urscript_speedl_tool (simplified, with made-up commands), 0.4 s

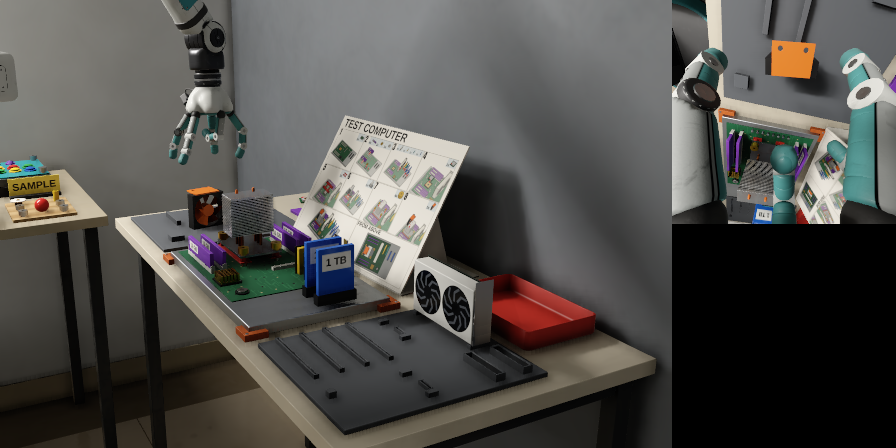R -276 367 1737, 3 100 -8, 97 -4 -22, 101, tips 0 -93 145, 88 -29 145, 36 49 147, 13 -17 93, -92 -30 145. Base. Camera 555, 0 29 96, 100 0 0

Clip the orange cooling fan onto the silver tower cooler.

speedl(in_tool([0.106, -0.108, 0.150, 0.08, 0.14, 0.13]), a=5)
rq_move(93)
set_thumb([0.000, 0.000, 0.000])
set_index([0.000, 0.000, 0.000])
set_middle([0.000, 0.000, 0.000])
set_ring([0.000, 0.000, 0.000])
set_little([0.000, 0.000, 0.000])
set_base([0.000, 0.000, 0.000])
